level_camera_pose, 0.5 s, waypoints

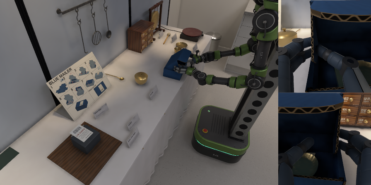R 379 899 1454, -95 0 31, 31 -11 94, 41, tips 0 -29 146, 12 31 146, -12 28 147. L 308 899 1302, -89 0 46, 46 11 88, 0, tips 0 -10 139, 12 -25 146, -12 -24 146. Base. Camera 1006, 1 67 74, 100 -1 0
R595725613405500531531489594041t500500500i500500500m500500500 L577725576411500546546511588000t500500500i500500500m500500500 B500500500

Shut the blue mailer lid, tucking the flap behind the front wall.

R612723616406506534533491594040i500498499m500499500 L577725576412500547547511588000t500483485i500521494m500509498
